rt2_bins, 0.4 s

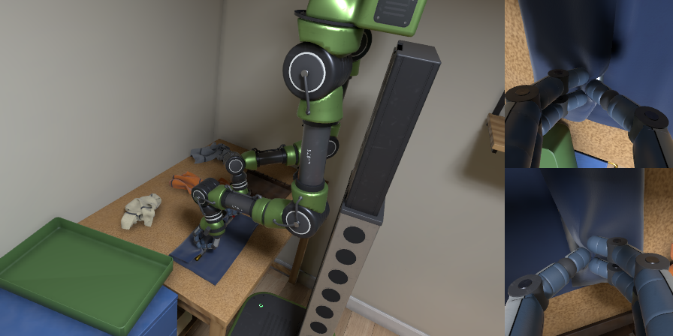R 345 -38 59, 29 -4 -96, 95 -13 29, 0, tips 0 -7 146, 12 7 147, -12 6 147. L 348 169 56, 29 -4 -95, -95 13 -30, 0, tips 0 6 146, 12 -9 147, -12 -8 146. Base. Camera -36 956 939, 25 -81 -52, -92 -37 13

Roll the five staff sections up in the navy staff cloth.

0 120 129 120 129 131 128 254 128 128 128 128 128 128 128 128 128 121 129 120 129 131 128 255 128 128 128 128 128 128 128 128 128 128 128 128
